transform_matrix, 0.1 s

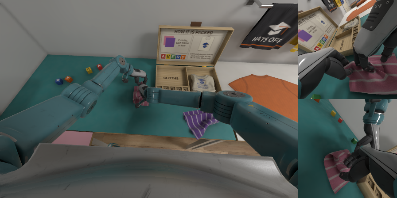R 478 57 808, 7 3 -100, 91 41 7, 28, tips 15 26 125, 21 68 125, 4 68 126. L 562 76 822, -12 -7 -99, -50 86 0, 0, tips 16 -42 122, 21 -57 125, 4 -57 124. Base. Head 3 60. Camera 112 4 1418, 50 3 -87, 6 -100 0
right matrix: -0.415 0.907 0.065 0.478 0.910 0.415 0.028 0.057 -0.001 0.071 -0.997 0.808; gripper: 0.028; thumb: 0.015 0.026 0.125; index: 0.021 0.068 0.125; middle: 0.004 0.068 0.126
left matrix: -0.856 -0.503 -0.121 0.562 -0.499 0.864 -0.067 0.076 0.138 0.003 -0.990 0.822; gripper: 0.000; thumb: 0.016 -0.042 0.122; index: 0.021 -0.057 0.125; middle: 0.004 -0.057 0.124
base: 0.000 0.000 0.000
head: 0.056 1.048

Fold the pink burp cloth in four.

right matrix: -0.415 0.907 0.065 0.478 0.910 0.414 0.028 0.057 -0.001 0.071 -0.997 0.802; index: 0.021 0.068 0.126
left thumb: 0.016 -0.051 0.119; index: 0.021 -0.049 0.122; middle: 0.004 -0.054 0.123
